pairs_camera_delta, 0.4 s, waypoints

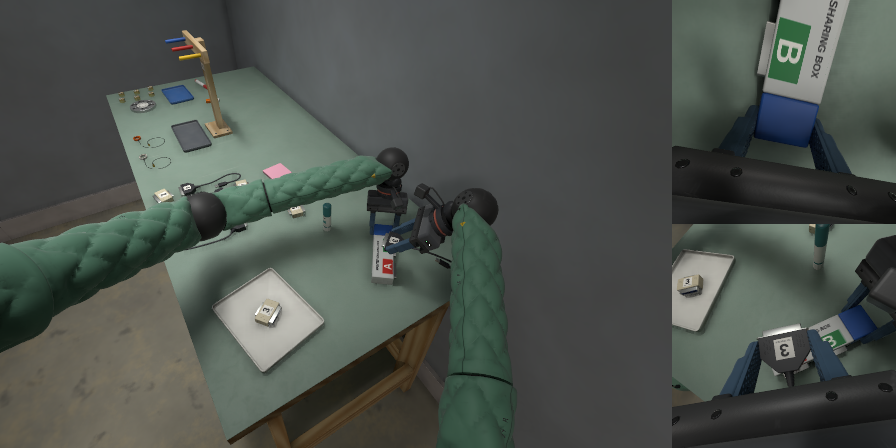R 144 40 837, -67 33 66, 33 -66 67, 53. L 140 20 1017, -5 86 50, -99 -9 6, 56. Camera 748, 2 -71 -71

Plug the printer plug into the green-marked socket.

R: position x=+0 y=+14 z=+14 rotation rx=+0.1 ry=+0.1 rz=+0.0 grip=-10 | L: position x=-30 y=+17 z=-18 rotation rx=-0.2 ry=+4.9 rz=+4.9 grip=-10
